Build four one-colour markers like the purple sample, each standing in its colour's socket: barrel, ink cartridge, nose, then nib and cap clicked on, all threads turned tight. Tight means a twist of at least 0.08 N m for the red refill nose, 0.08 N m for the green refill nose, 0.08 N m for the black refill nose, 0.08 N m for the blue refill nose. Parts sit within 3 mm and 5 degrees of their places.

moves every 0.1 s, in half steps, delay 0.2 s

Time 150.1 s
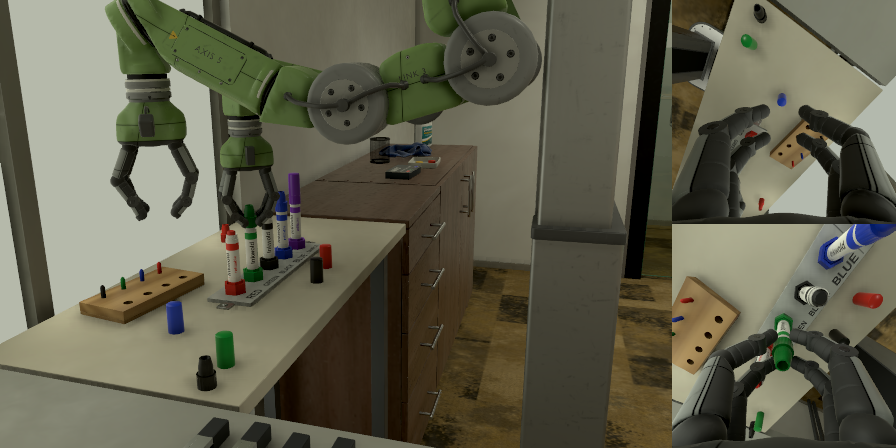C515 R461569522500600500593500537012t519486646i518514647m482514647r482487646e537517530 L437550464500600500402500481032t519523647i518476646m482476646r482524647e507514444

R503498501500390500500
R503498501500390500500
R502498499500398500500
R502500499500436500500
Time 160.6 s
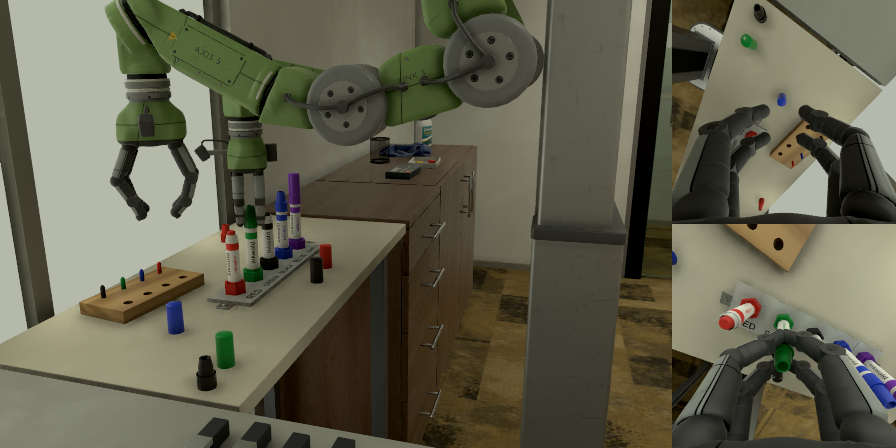C515 R461570522500600500486500599000t519496646i518503646m482504646r482494646e538515530 L437550464500600500402500481032t519523647i518476646m482476646r482524647e507514444

R503498501500570500500
R500500500500600500500
R500500500498608501500m500471480
R503500501498610501500
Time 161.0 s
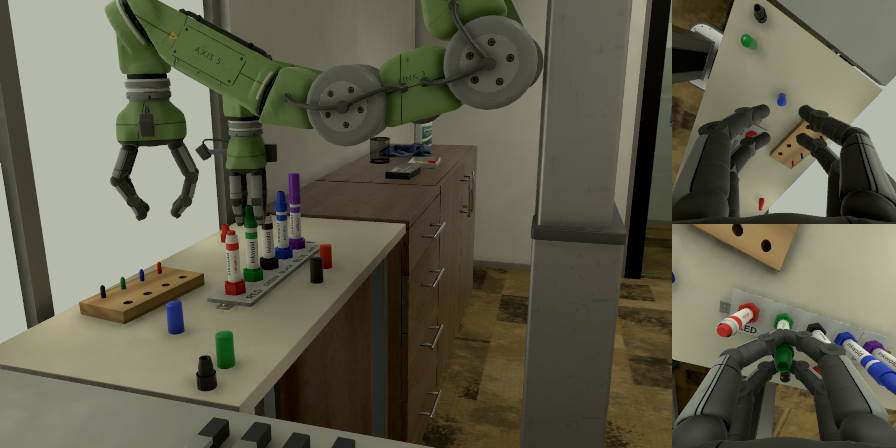C515 R461570522500600500510500599000t519496645i518503646m482503646r482496646e537517530 L437550464500600500402500481032t519523647i518476646m482476646r482524647e507514444

R503498501500612500500
R503498501500610500500m500470480
R502498499500610500500
R502500499500610500500
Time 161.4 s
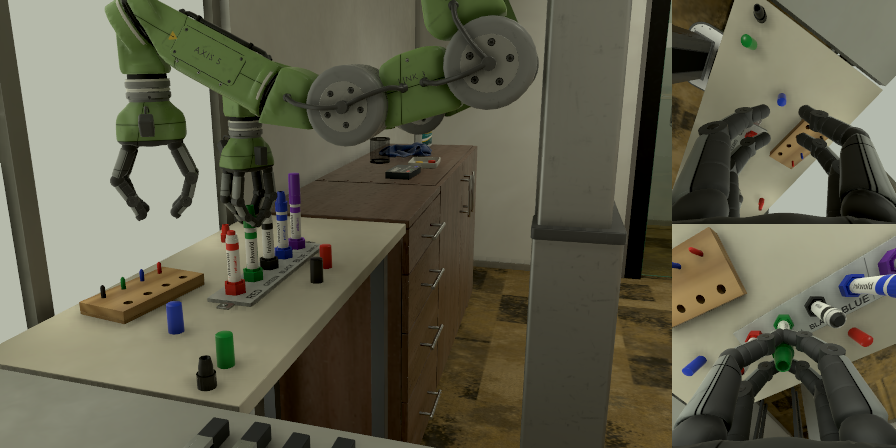C515 R461570522500600500581500559000t519496646i518503646m482503646r482496645e537522530 L437550464500600500402500481032t519523647i518476646m482476646r482524647e507514444

R502500499500610500500
R503500501500610500500
R503498501500610500500
R503498501498610501500
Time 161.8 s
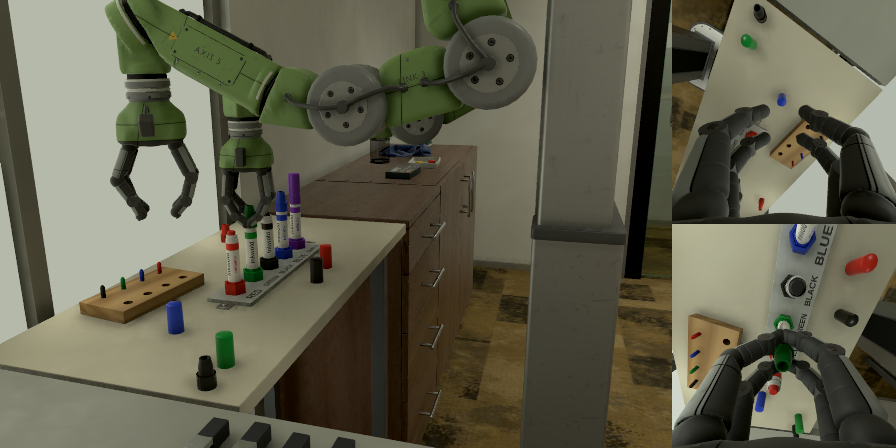C515 R461570522500600500598500479000t519496645i518503646m482503646r482496645e535526530 L437550464500600500402500481032t519523647i518476646m482476646r482524647e507514444

R503500501498610501500
R503500501500610500500e496500500
R502500499499610498500
R502500499500610500500e497498499 Le498502501
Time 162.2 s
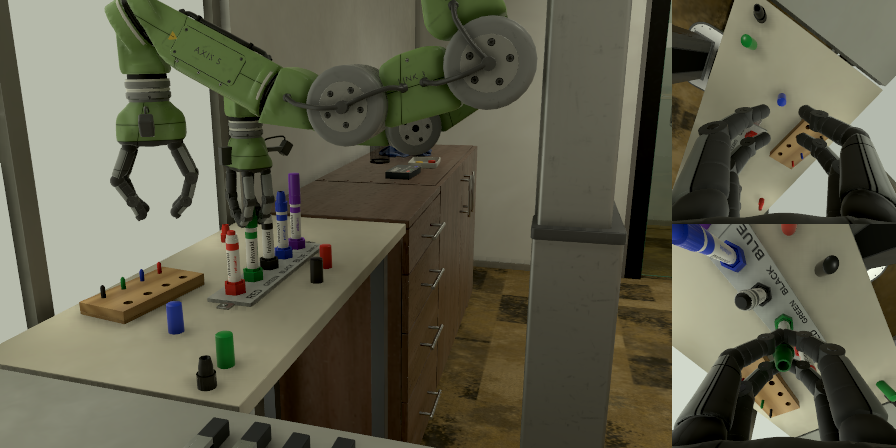C515 R461570522499600500550500413000t519496646i518503646m482504646r482497645e535531530 L437550464500600500402500481032t519523647i518476646m482476646r482524647e507514444

R501498502500610500500e500498500
R503498501498610501500 L502498499
R503498501498610501500
R503498501500610500500
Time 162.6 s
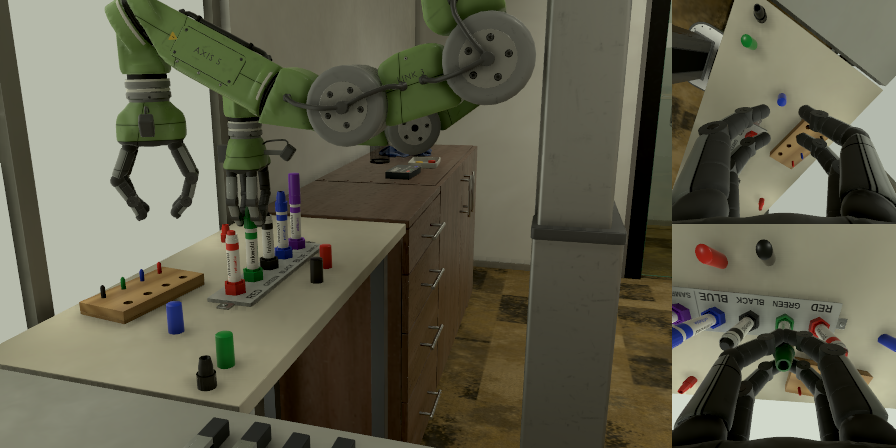C515 R461570522500600500469500405000t519496645i518503646m482504647r482497645e534530530 L437550464500600500402500481032t519523647i518476646m482476646r482524647e507515444

R502498499500610500500r500527482
R502500499500610500500
R503500501500610500500m500468478
R503498501500610500500
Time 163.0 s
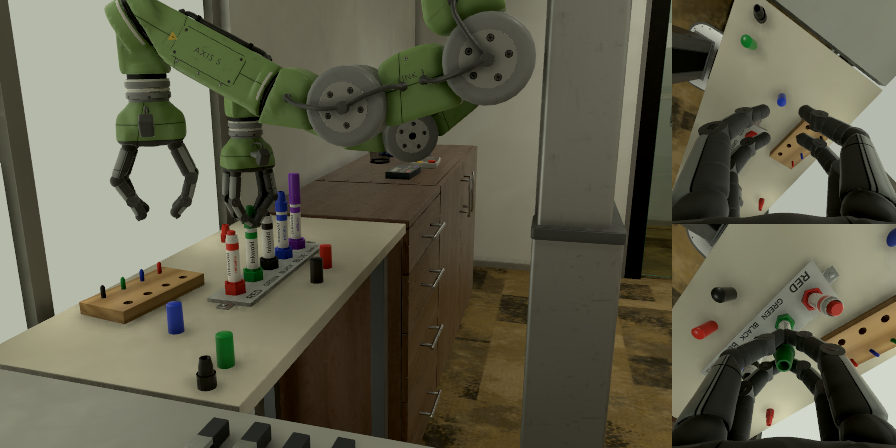C515 R461570522500600500408500460000t519496645i518503646m482505647r482497645e533534530 L437550464500600500402500481032t519523647i518476646m482476646r482524647e507515444

R503498501498610501500
R503498501498584501500
R503498501500540500500
hold
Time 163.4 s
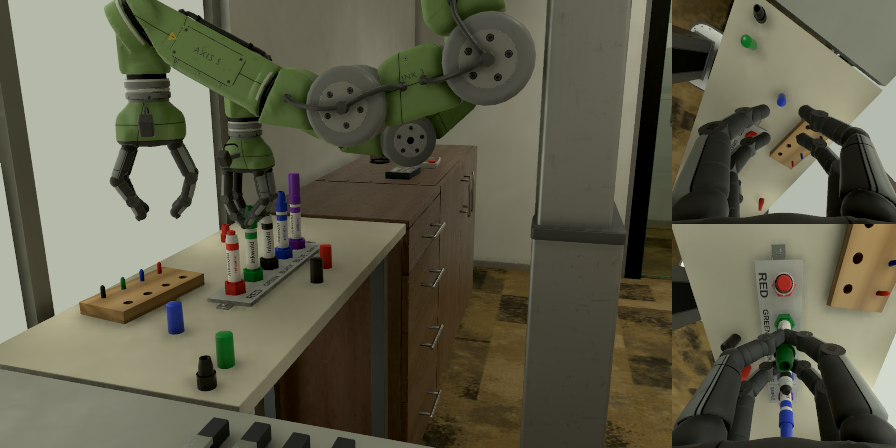C515 R461570522500600500409500542000t519496645i518504646m482506647r482498644e533536530 L437550464500600500402500481032t519523647i518476646m482476646r482524647e507515444

Rr500526483
hold
Rt499517490i500473482m500470481r500523486
Rt499506496i500487491m500484490r500510494
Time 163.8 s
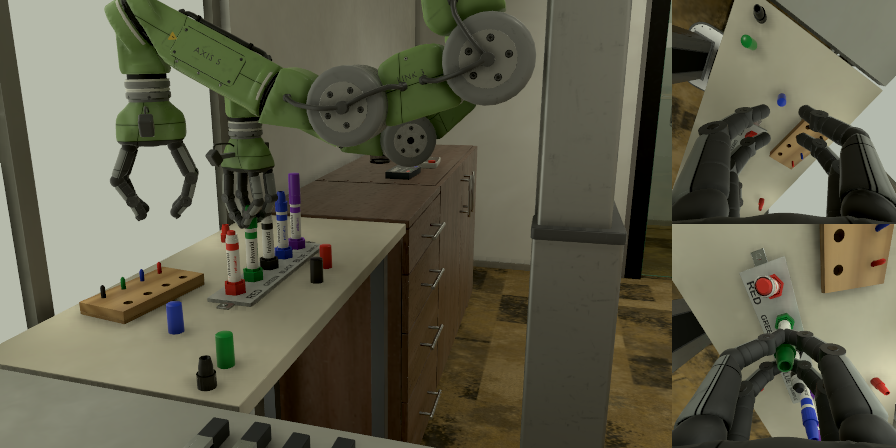C515 R461570522500600500418500557000t519497645i518504646m482506647r482498644e533536530 L437550464500600500402500481032t519523647i518476646m482476646r482524647e507515444

Rt499494500i500503498m500501497r500494501
Rt500489502i500510501m500508500r500487503
Rm500509501r500488503
Ri500510502m500508501r500490502
Ri500507501m500504500r500496500
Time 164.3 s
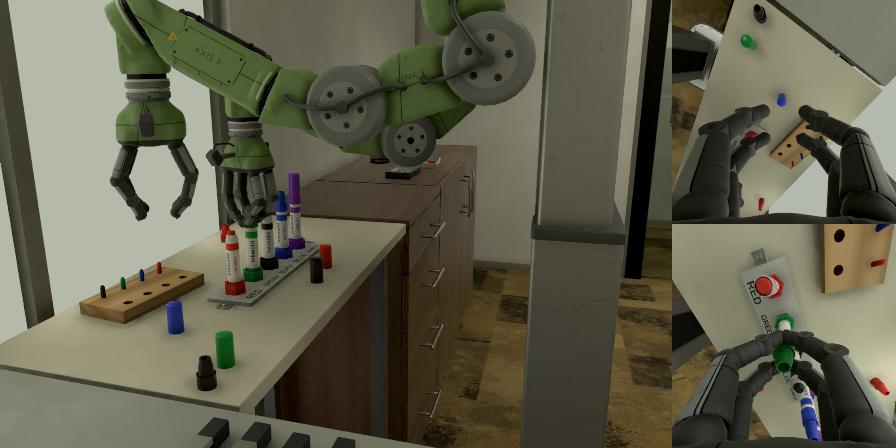C515 R461570522500600500418500557000t518492645i518505644m482507645r482494645e533536530 L437550464500600500402500481032t519523647i518476646m482476646r482524647e507515444

Ri500506501r500499500
R500500500500476500500m500502500
R500500500500430500500i500500501m500499500
R503498501500400500500i500498500
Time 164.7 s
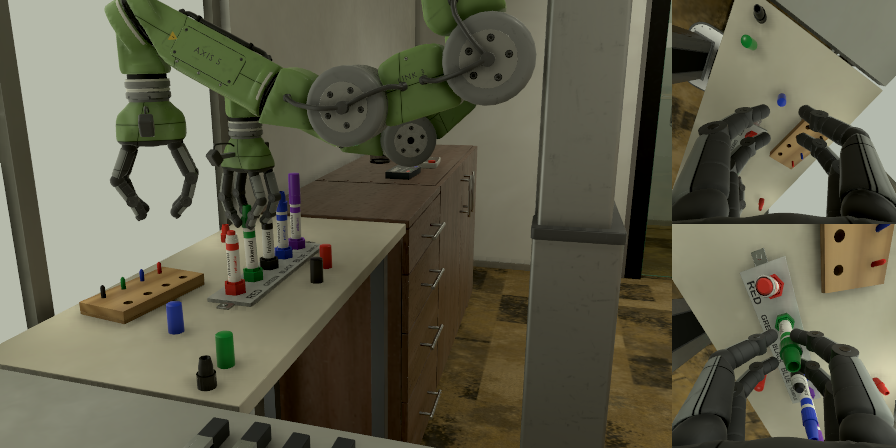C515 R461570522500600500418500557014t519486647i518515647m482515647r482486646e533536530 L437550464500600500402500481032t519523647i518476646m482476646r482524647e507515444

R503498501500392500500i500497499
R503498501501390502500i500498499
R503500501501390502500
R503500501500390500500
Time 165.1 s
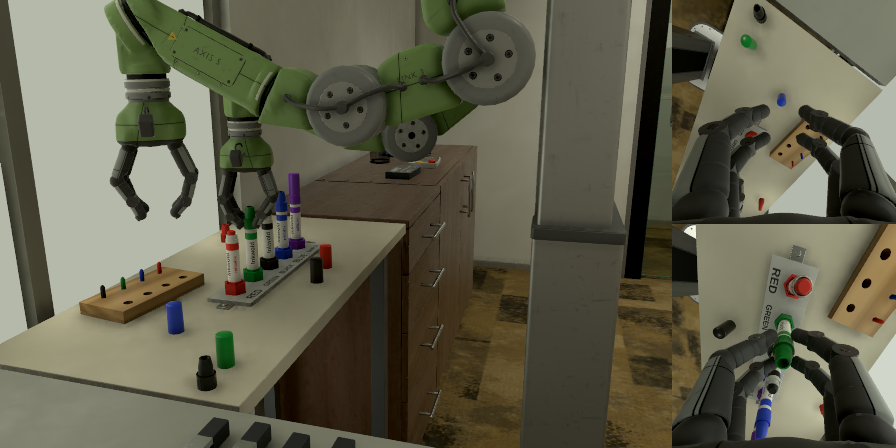C515 R461570522500600500400500495014t519486647i518515647m482515647r482486646e533533530 L437550464500600500402500481032t519523647i518476646m482476646r482524647e507515444

R502498499500390500500
R502500499500390500500
R503500501502390499500
R503498501502390499500
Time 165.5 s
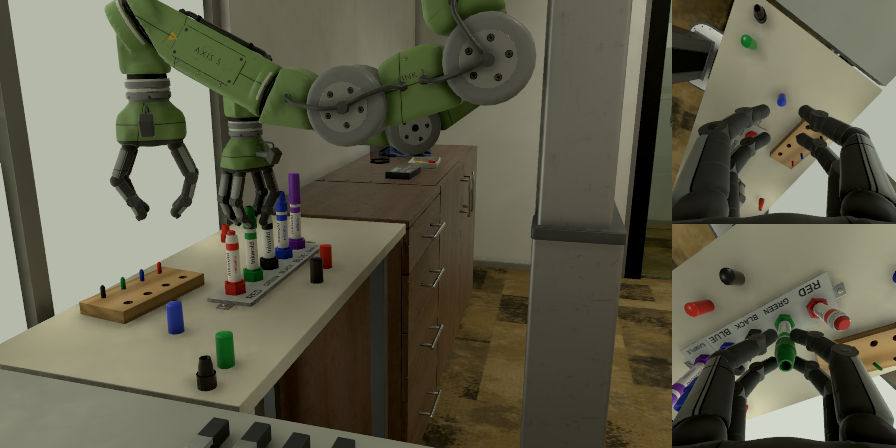C515 R461570522500600500438499422013t519486647i518514647m482514647r482486646e535530530 L437550464500600500402500481032t519523647i518476646m482476646r482524647e507515444

R502498499500392500500
R503500501500392500500
R503500501500390500500
R503498501500390500500
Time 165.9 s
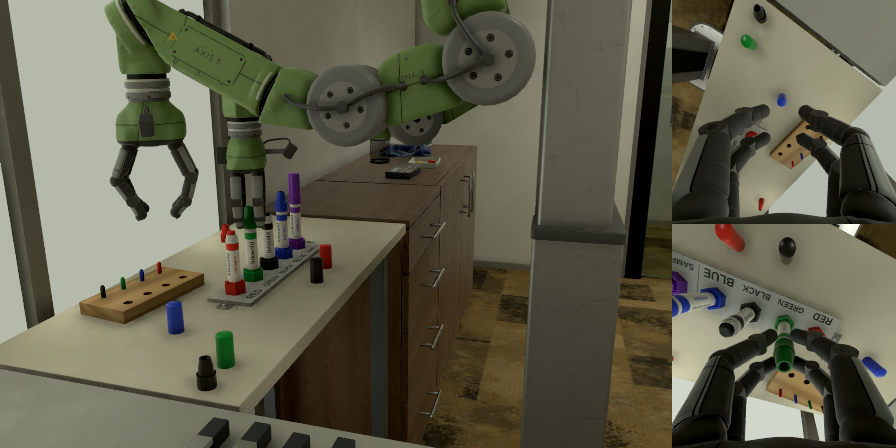C515 R461570522500600500516500401013t519486647i518514646m482514647r482486646e535526530 L437550464500600500402500481032t519523647i518476646m482476646r482524647e507515444

R503498501501390502500
R502498499500390500500
R502498499500390500500
R503500501500390500500
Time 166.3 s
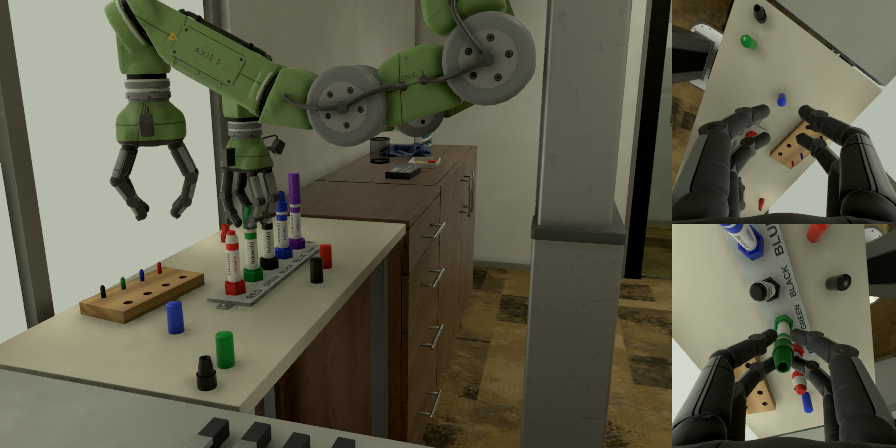C515 R461570522500600500585500447013t519486647i518514646m482514647r482486646e536522530 L437550464500600500402500481032t519523647i518476646m482476646r482524647e507515444

R503500501500392500500
R503498501500390500500e501494502
R503498501500390500500e500502500
R500498500500390500500e500502500
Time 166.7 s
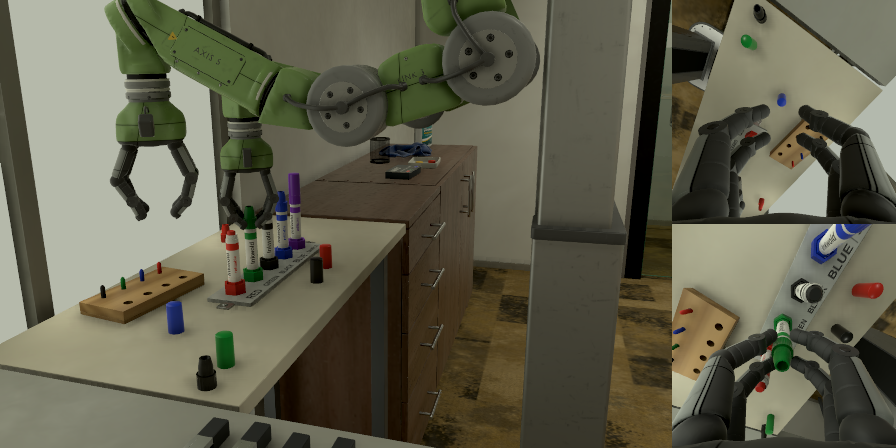C515 R461570522500600500596500527013t519486647i518514646m482514647r482486646e537518530 L437550464500600500402500481032t519523647i518476646m482476646r482524647e507515444

R500498500500390500500
R503500501500390500500
R504500500498390501500
R503498501498414501500
